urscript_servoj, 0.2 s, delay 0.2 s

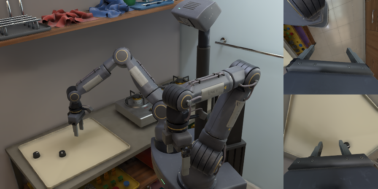R joints 38 33 23 87 -38 60 32, 483 -408 913, 2 -2 -100, 52 85 0, 55. L joints 38 -31 21 108 -8 94 -20, 218 306 1169, 0 0 -100, 0 100 0, 110. Torso joints 510. Base. Camera 531 1015 1781, -25 -86 -44, -95 30 -5
servoj([0.6547, 0.5722, 0.4095, 1.5263, -0.6611, 1.0399, 0.5594]) # right
rq_move(127) # right
servoj([0.6600, -0.5340, 0.3724, 1.8901, -0.1443, 1.6395, -0.3435]) # left
rq_move(0) # left
set_torso([0.510])
set_base([0.000, 0.000, 0.0000])

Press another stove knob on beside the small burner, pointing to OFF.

servoj([0.5162, 0.8295, 0.4151, 1.1882, -0.7044, 1.1750, 0.3779]) # right
servoj([0.6599, -0.5348, 0.3718, 1.8913, -0.1448, 1.6397, -0.3438]) # left
set_base([0.000, 0.000, 0.0001])
